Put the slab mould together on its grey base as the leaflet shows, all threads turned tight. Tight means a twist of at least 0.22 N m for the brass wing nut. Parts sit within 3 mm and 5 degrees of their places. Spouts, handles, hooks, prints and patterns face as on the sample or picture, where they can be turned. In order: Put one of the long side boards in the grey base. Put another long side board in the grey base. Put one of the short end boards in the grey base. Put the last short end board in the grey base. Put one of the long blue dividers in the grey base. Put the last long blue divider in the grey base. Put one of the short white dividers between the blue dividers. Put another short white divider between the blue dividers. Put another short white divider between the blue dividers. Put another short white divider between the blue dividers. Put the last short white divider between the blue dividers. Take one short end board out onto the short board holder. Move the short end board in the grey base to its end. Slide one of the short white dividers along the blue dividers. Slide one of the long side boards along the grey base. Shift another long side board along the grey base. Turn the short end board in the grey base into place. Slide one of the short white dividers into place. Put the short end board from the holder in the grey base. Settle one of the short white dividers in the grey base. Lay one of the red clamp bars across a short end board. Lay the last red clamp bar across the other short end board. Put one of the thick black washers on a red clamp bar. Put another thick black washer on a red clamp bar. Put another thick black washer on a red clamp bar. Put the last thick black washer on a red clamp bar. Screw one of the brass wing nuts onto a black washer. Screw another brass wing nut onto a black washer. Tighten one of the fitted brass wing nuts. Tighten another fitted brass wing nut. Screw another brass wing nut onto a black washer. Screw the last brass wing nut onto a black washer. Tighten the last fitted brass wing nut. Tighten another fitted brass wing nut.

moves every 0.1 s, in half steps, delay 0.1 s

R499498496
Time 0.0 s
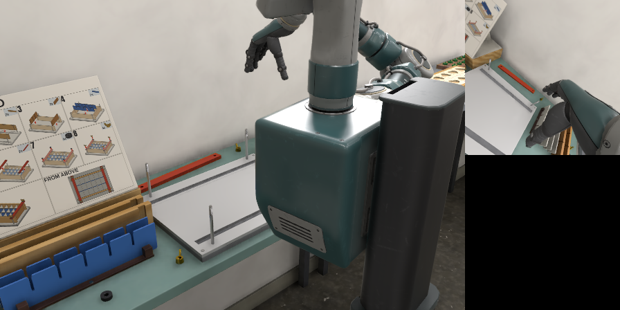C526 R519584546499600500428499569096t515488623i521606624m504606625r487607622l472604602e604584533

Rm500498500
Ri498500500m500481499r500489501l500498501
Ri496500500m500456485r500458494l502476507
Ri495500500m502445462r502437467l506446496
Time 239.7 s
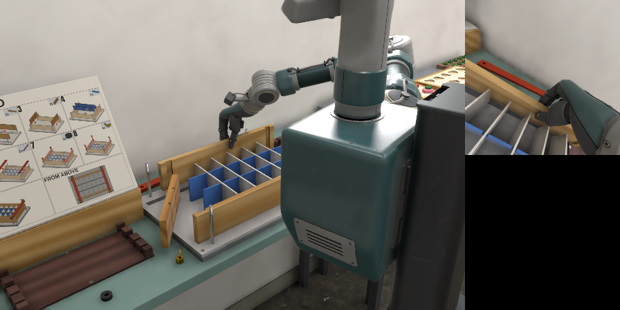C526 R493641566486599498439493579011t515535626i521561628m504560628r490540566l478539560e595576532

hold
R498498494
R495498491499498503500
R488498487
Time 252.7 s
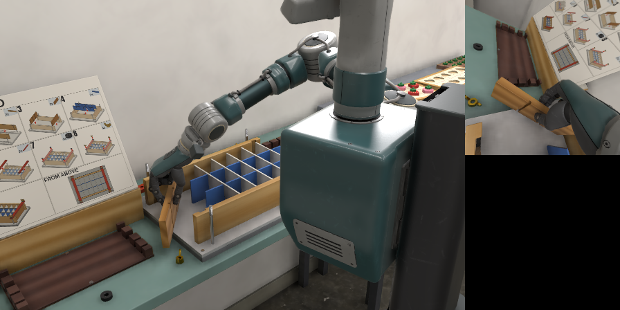C526 R456650501500600501400499503011t515533625i521559626m504560626r490540566l478539560e551573534

R501460496500500500500
R501444497
R502428499500498500500
R506426500500490500500
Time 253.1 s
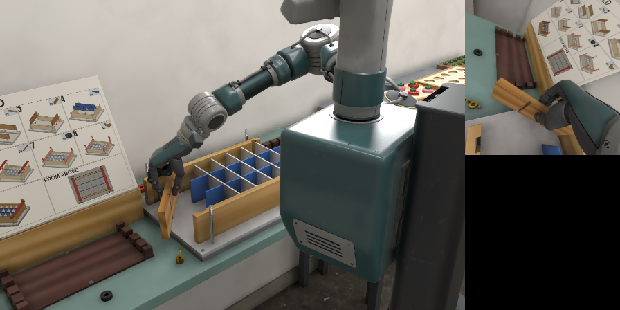C526 R456642501499600500400499503011t515533625i521559626m504560626r490540566l478539560e553568533

R512432498500480500500
R515448500500468500500
R515464502499456498500
R511480503499446498500
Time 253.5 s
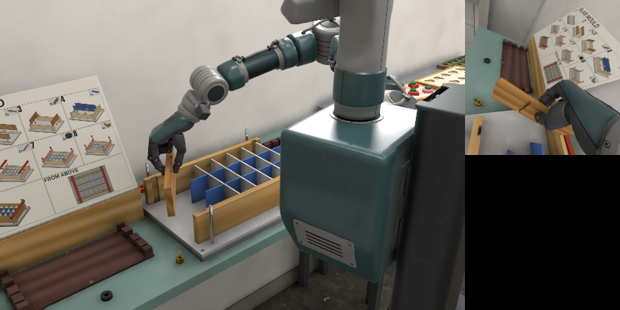C526 R459628501499600501401499488011t515534625i521559626m504560626r490540566l478539560e559563533

R509494503500442500500e502532508
R506502505501446502500e494534506
R503504503501452502500
R503508501500464500500
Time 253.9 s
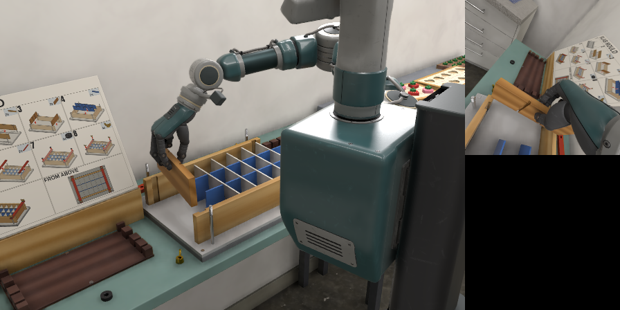C526 R460625503499600500413500451011t515534625i521559626m504560626r490540566l478539560e560569534

R503508501500478500500
R502508499502488499500
R501506497
hold
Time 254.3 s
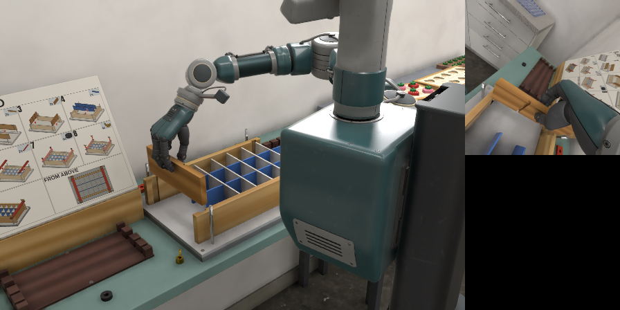C526 R461627504499600500424500435011t515534625i521559626m504560626r490540566l478539560e558573535

hold
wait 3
R501500497
R499502498499502503500
R499504498496504501500
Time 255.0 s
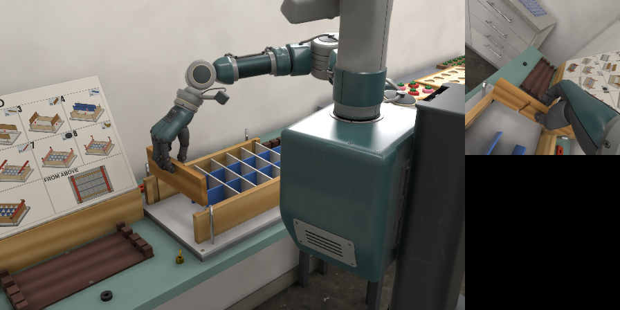C526 R461628504499600501424500435011t515534625i521559626m504560626r490540566l478539560e558573535

R501506497496504501500
R499508498496504501500
R499508498496504501500
R499508498496504501500
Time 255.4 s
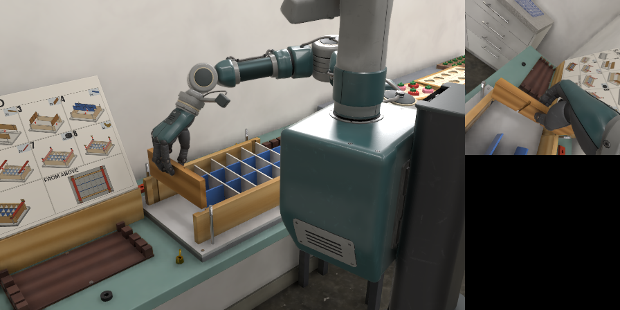C526 R461630504498600498423497437011t515534625i521559626m504560626r490540566l478539560e559575535

R501508497
R501508496
R499508496
R499508496
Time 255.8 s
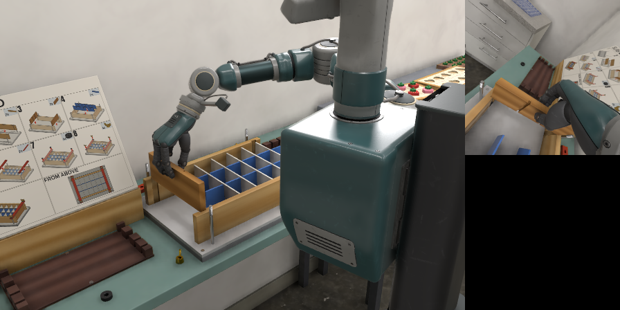C526 R461632504498600496422496438011t515534625i521559626m504560626r490540566l478539560e559577535

R501510497
R501508497
R501506497e500498500
hold
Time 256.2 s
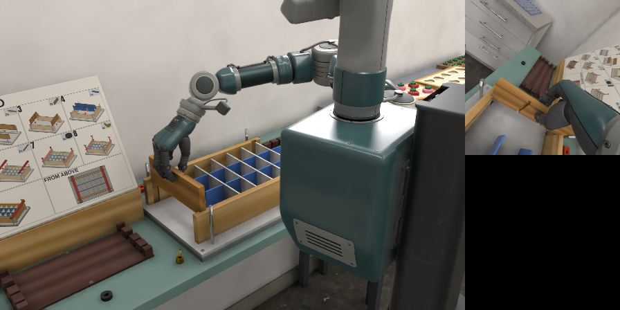C526 R461634504498600496422496438011t515534625i521559626m504560626r490540566l478539560e559578535

hold
hold
R499504496
R499512496
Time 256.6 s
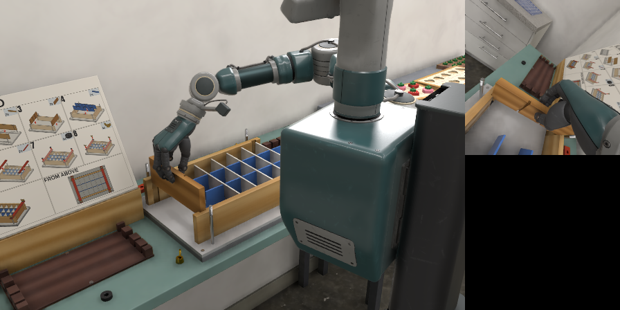C526 R461635504498600496422496438011t515534625i521559626m504560626r490540566l478539560e559577535

R501522497
R501530497
R501536497
R499538496
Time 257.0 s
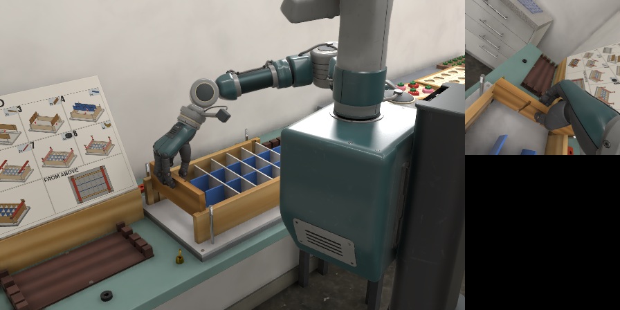C526 R461639504498600496422496438011t515534625i521559626m504560626r490540566l478539560e558579536

R499536496
R501532497
R501524497e498508501
R501516497e496504501
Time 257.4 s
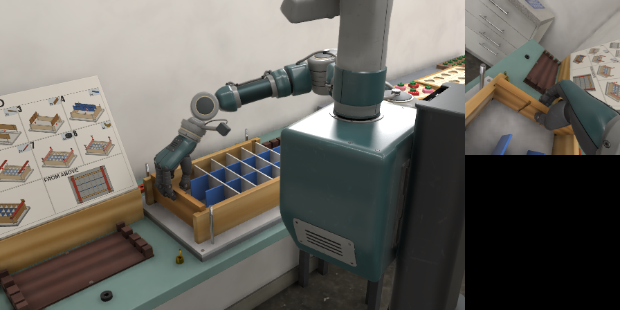C526 R460648504498600496422496438011t515534625i521559626m504560626r490540566l478539560e557584536

R501508496
R499504496
hold
hold
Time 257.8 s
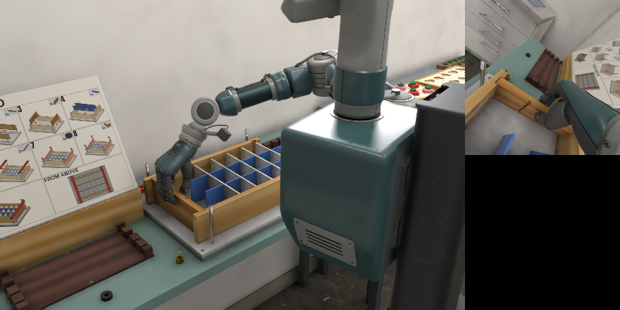C526 R460650504498600496422496438011t515534625i521559626m504560625r490540566l478539560e557584535

hold
R501502497t499501500i500499500m499500500
Rt500500501i500499500m500499500
Rt500499500i500501500m500501500
R501500497t500499500i500501500m500502500
Rt500499499i500502500m500503500
Rt500498500i499503500m500503500
